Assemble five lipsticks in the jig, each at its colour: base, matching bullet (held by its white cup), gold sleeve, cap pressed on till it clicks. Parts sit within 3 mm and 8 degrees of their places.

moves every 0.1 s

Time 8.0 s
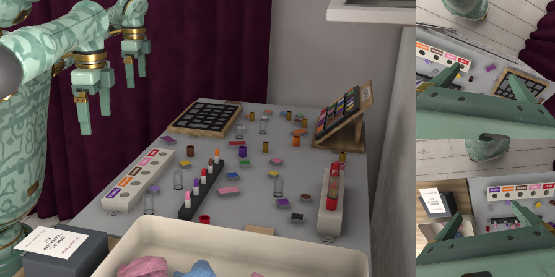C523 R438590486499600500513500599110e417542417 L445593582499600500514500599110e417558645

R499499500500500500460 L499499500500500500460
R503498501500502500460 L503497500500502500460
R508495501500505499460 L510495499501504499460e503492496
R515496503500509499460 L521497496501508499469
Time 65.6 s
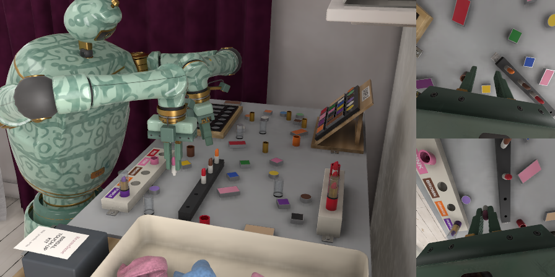C523 R478626505500600500598500478012e413569471 L502630557515599503524500403039e517587622

R487498529 L549500522500500503500
R487498528 L548500521499500503500e502516527
R486498529 L549500522499500503500e501516523
R487498529 L549500522500500503500e500513517
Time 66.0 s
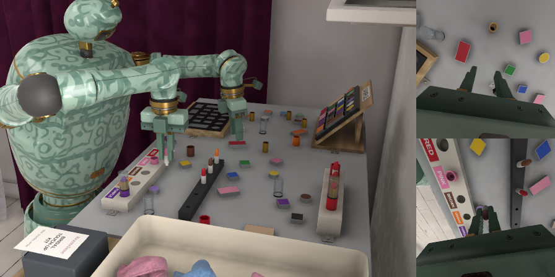C523 R472625517500600500598500478012e415569472 L524631567510600502524500403039e518593635

R487498528 L549499522500500503500
R486498529 L549499521499500502500
R487499528 L548500521499500502500
R488501527 L549499521499500502500
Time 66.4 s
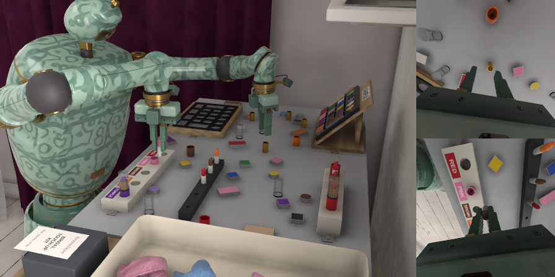C523 R466624530500600500598500478012e418568475 L546631576504600501524500403039e517597639

R488503526 L549500521499499502500
R490505520 L546502519500499502500
R493507513 L541505517500500501500
R497506507 L527509511500501500500
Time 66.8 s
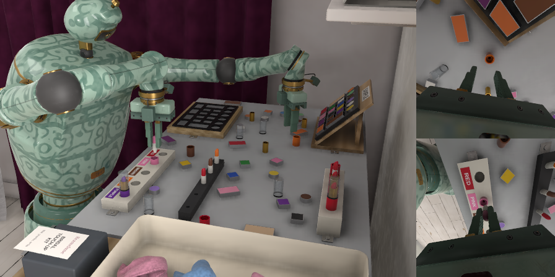C523 R462627539500600500598500478012e422569478 L566632585500600500525500403039e518598634

R499504503 L512510505
R499502500 L504506501500500499500
hold
hold
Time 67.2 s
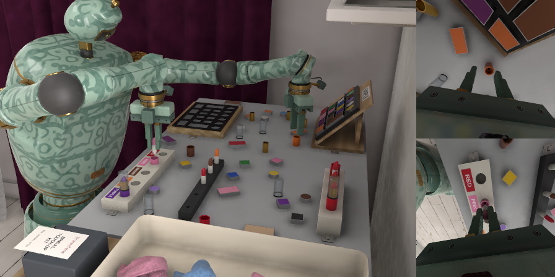C523 R462628539500600500598500479012e423570478 L570636587500600500524500403039e518600632

hold
hold
hold
R499500500500500499500 L499499500
hold
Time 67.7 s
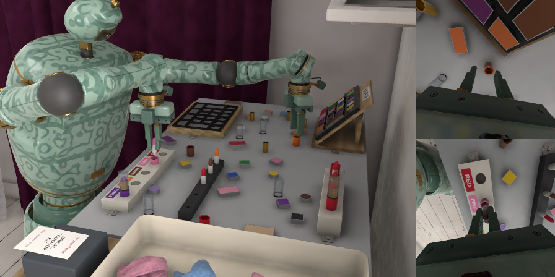C523 R462628539500600500598500478012e422570478 L570635587500600500524500403039e518600632

hold
R500499501
hold
R499500500 L499500497
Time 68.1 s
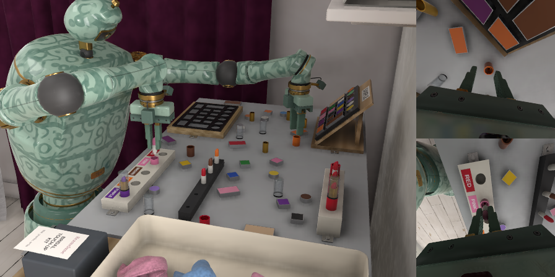C523 R462628539500600500598500479012e422570478 L570635587500600500524500403039e518600632

R498502500 L499501495
R498503500 L499502495
R498503500 L499503497
R499504500 L499507498
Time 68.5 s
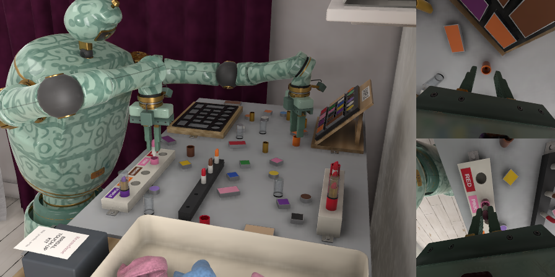C523 R462630539500600500598500478012e422571478 L570637585500600500524500403039e518600631

R499505500 L499509499
R499505501 L500509500
R500504501 L500508501
R500504500 L499505501
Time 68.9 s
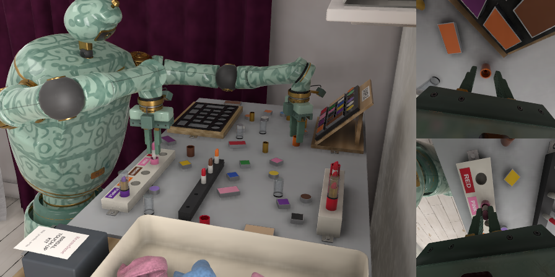C523 R462632539500600500598500479012e423572477 L570641585500600500524500403039e517603631

R499503500 L499502501500500500478
R499503500
R499503500
hold
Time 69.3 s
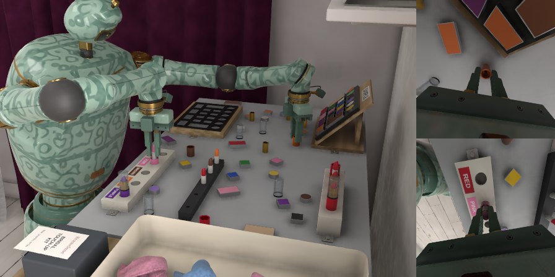C523 R462634539500600500598500478012e423573477 L570642585500600500524500403023e517603631

hold
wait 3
R500503501 L500498500
R500506501 L500497500
R499506500 L499493500
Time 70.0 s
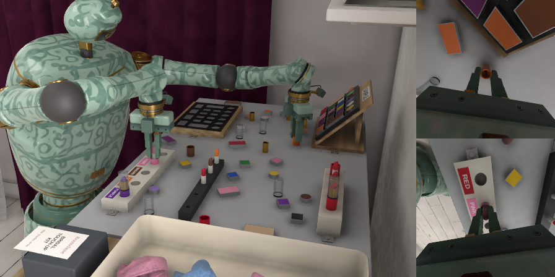C523 R462635539500600500598500478012e423574477 L570641584500600500524500403023e517603631

R499505500 L499488500
L500485500
L500486500
R500502500 L500488501
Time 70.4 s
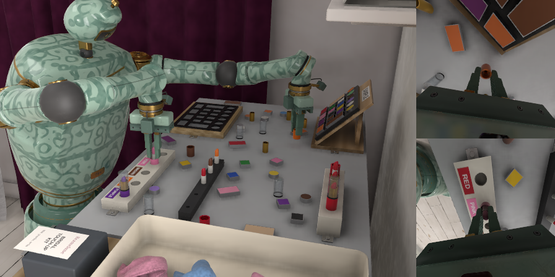C523 R462635539500600500598500478012e423574477 L570635584500600500524500403023e518600630

R500500500500500500511 L500492500
R499499500 L500496500
hold
hold
hold
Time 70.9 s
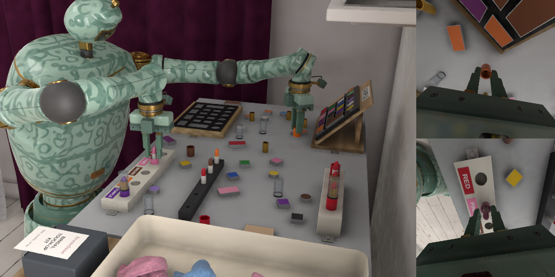C523 R462635539500600500598500478023e423574477 L570634584500600500524500403023e518598630

R500499500
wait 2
R499492500 L497491499
R499485500 L493483496
R499479501 L480479488500499500500
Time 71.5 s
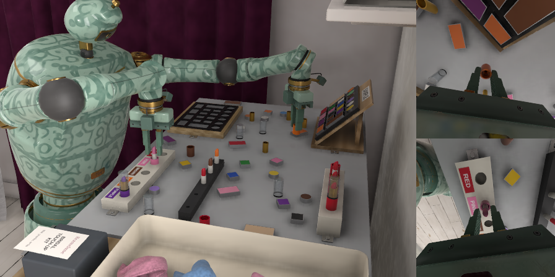C523 R462632539500600500598500478023e423572477 L568630584500600500524500403023e518596630

R500475499500500500506 L467481479
R505475487 L460487475
R510477473 L455494471
R514481463 L454497470
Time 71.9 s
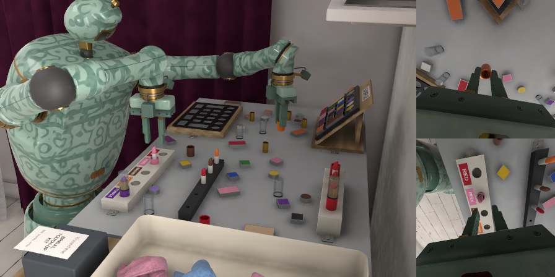C523 R464621533500600500598500479029e418566476 L552625573501600500525500403023e518593632

R517484458 L453498470499499501500
R518486457 L453498470
R518486455 L453499469
R518486454 L453499469
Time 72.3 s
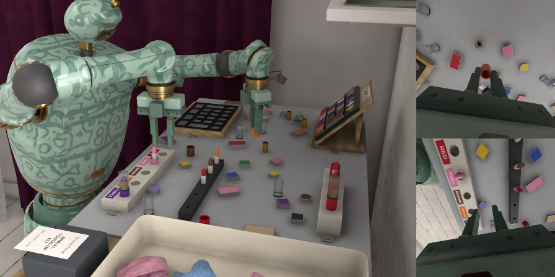C523 R472615514500600501598500479029e412563473 L532624560500600500526500403023e517590627

R518487455 L453498470500499500500
R518487456499500500500 L453498471e496495474
R518488456 L454498470
R517490456 L454499470
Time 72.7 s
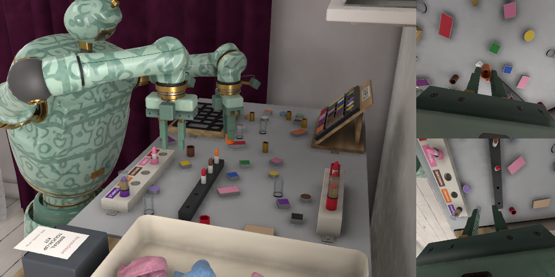C523 R479610497500600501598500479029e411561473 L514623549500600500527500404023e516587616

R516493460 L454498471499499500500
R512498472 L454498471
R507503483 L454498470
R503504492 L455498471
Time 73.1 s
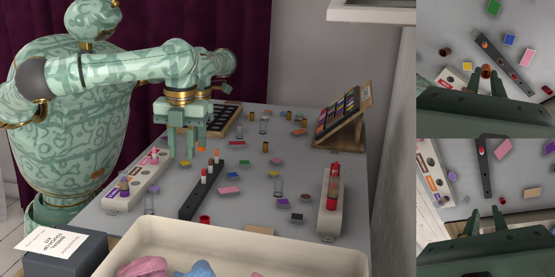C523 R486608481500600501598500479029e413562475 L491623534500600500528500404023e510582601

L454498471
L454498471499499500500
L454498471e474496464
L454500471e472500465
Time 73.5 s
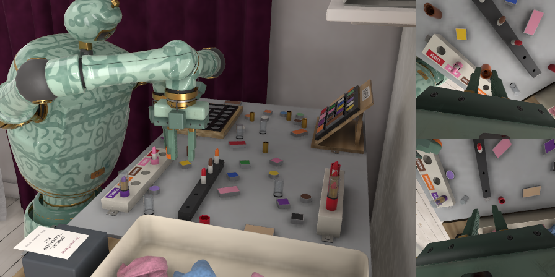C523 R486609480500600500598500479029e414562475 L471622521500600501528501404023e500579585

L455504471
L461513475
L469522480499499500500
L482522489
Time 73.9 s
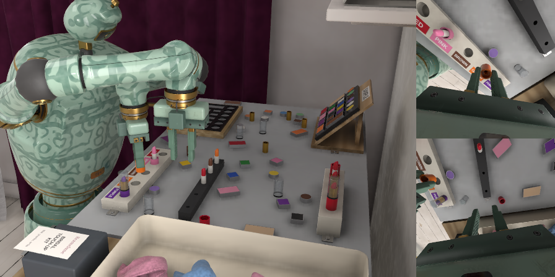C523 R486609480500600500598500479029e414562475 L454628510500600501529501404023e488582572

L494516496
L499509500
hold
hold
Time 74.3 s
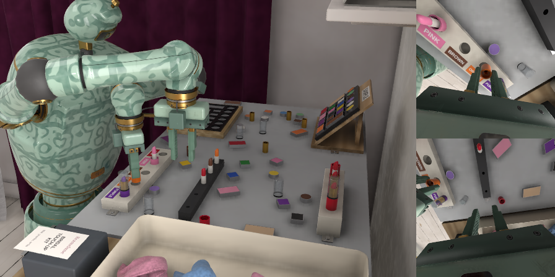C523 R486609480500600500598500479029e414562475 L452633509500600500529500404023e487585571

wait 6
L500499501
hold
hold
hold
L499500502
L498500503
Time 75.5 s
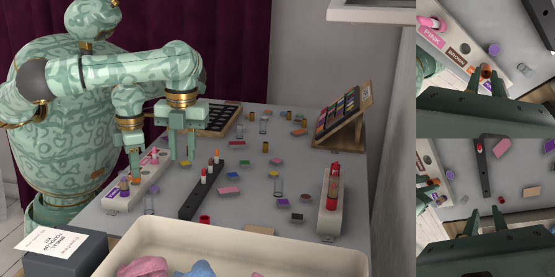C523 R486609480500600500598500479029e414562475 L452633509500600500529500404023e487585571

L498501503
L498502502
L499502501
L499503501
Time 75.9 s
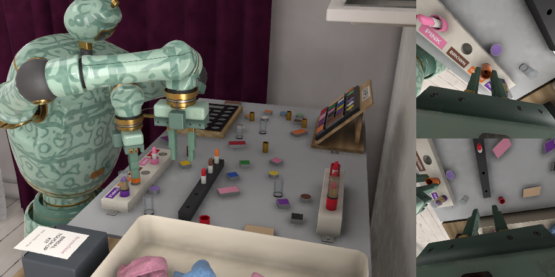C523 R486609480500600500598500479029e414562475 L452633510500600500529500404023e488586571

L499505501
L500506501
hold
hold
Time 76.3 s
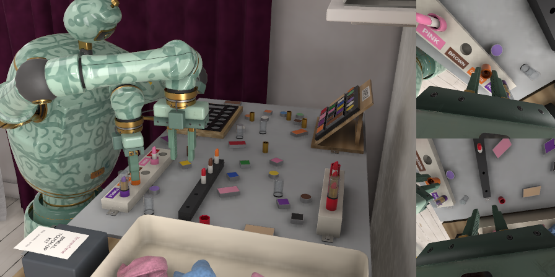C523 R486609480500600500598500479029e414562475 L452635510500600500529500404023e488587571

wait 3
R500499501
hold
R501500501
hold
hold
L500499501
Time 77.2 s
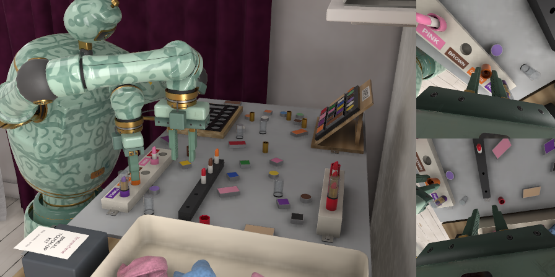C523 R486609481500600500598500479029e414562475 L452635510500600500529500404023e488587571

L500495501500500500500
L500492501
L499493501
L499496500
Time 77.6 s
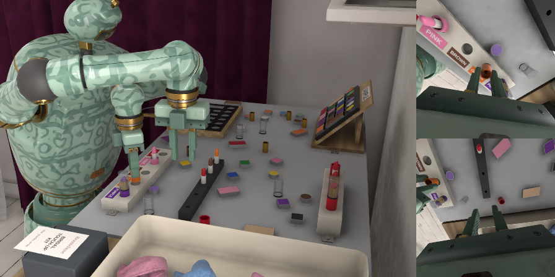C523 R487609481500600500598500479029e414562475 L452633510500600500529500404023e488585572

R499499500
hold
hold
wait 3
L499501500
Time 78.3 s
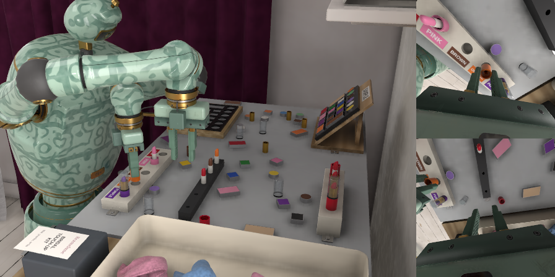C523 R486609480500600500598500479029e414562475 L452632510500600500529500404023e488585571

L498502500
L498503500
L499503500
L500505500
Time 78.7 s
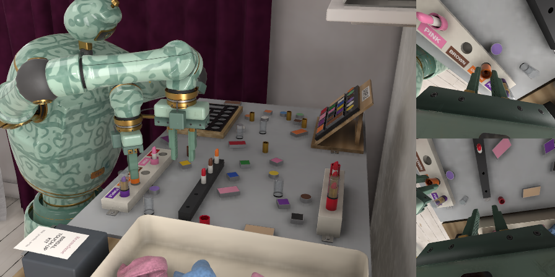C523 R486609480500600500598500479029e414562475 L451634510500600500529500404023e488586571

L499506501
L499504501
hold
hold
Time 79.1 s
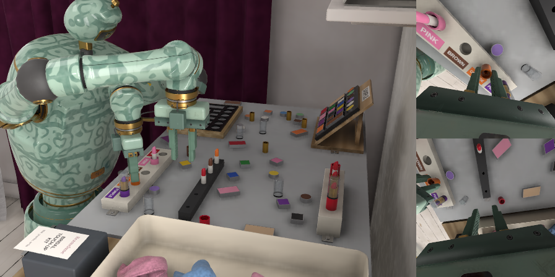C523 R486609480500600500598500479029e414562475 L451636510500600500529500404023e488587571

hold
L499504500
L499509500
L499507501
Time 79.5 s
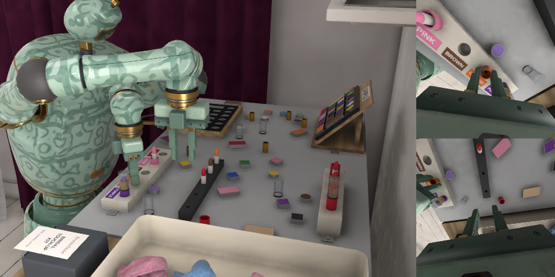C523 R486609480500600500598500479029e414562475 L451638510500600500529500404023e488589571

L499501501500500500511
hold
hold
hold
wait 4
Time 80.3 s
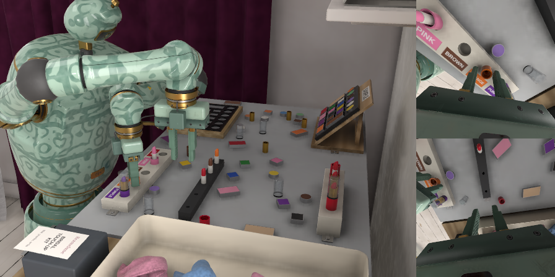C523 R486609480500600500598500479029e414562475 L451638510500600500529500404034e488589571

L500491500
L502483502
L511481512
L523483522
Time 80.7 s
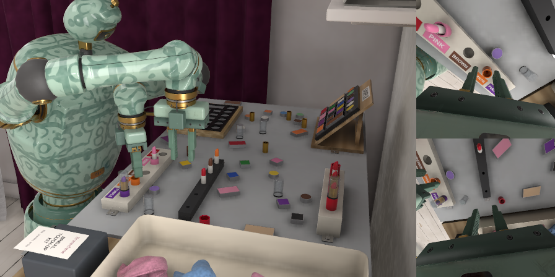C523 R486609480500600500598500479029e414562475 L455632513500600500529500404034e490585573

L533488530e530497530
L538494535
L540496537
L541497538501500501500
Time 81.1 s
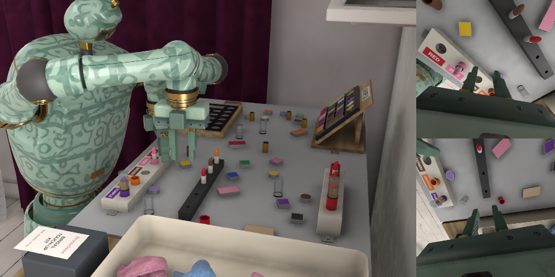C523 R486609480500600500598500479029e414562475 L472629528500600499529499404034e503584588

R500497503 L541497538
R502495507 L540497537
R504496515 L540497537
R506499522 L541498538e515508544
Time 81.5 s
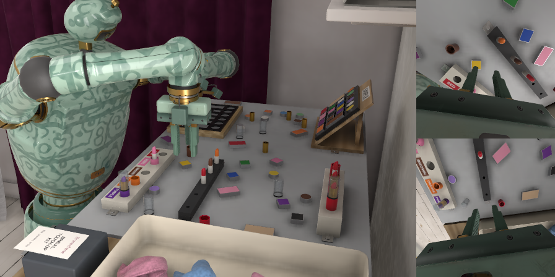C523 R488608485500600500598500479029e415561476 L490628544500600499529499404034e513585608

R509503529 L541498538
R510506533 L541498538
R510507534 L540497537501500500500
R510508533 L539497536
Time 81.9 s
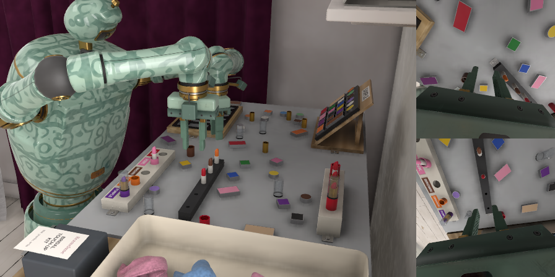C523 R492610499500600500598500479029e421562481 L508627560500600499529499404034e517588627

R510509533 L541497537
R510509534 L541497537501500500500
R511508534 L540497537
R511508533 L539497537
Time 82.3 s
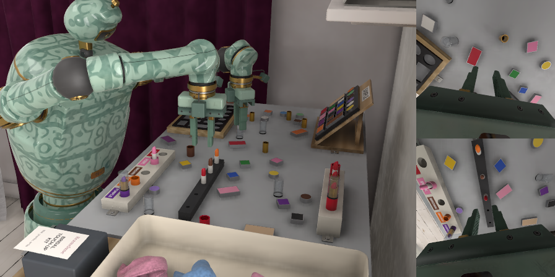C523 R497615514500600500598500479029e428564488 L526626576499600500529500404034e517590643

R510509533 L540497537e496508525
R510509533 L540497537
R510509533 L540497536
R510509534 L539497536
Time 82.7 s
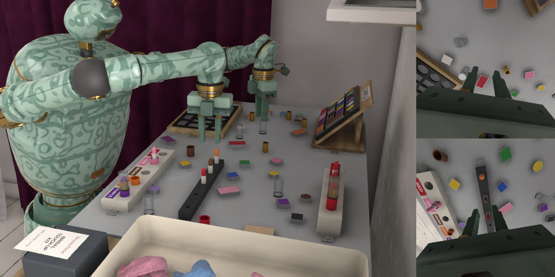C523 R502619529500600500598500478029e435566496 L544625592499600499529500404034e515592653

R510510533 L539497536
R510511531 L540497536
R508512525 L539499535
R505513518 L536502533501500499500
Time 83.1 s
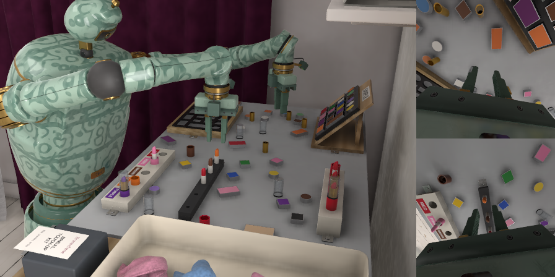C523 R506624541500600500598500478029e441570506 L561625608499600499529499404034e514593656

R502511509 L526505524
R500507503 L514507513
L506505505
R499500500
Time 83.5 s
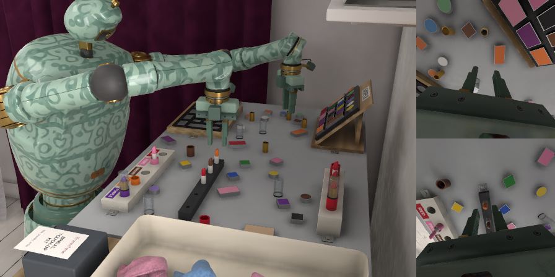C523 R506627543500600500598500478029e442572507 L567627613500600500529500404034e514595656

hold
hold
hold
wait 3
L499498499
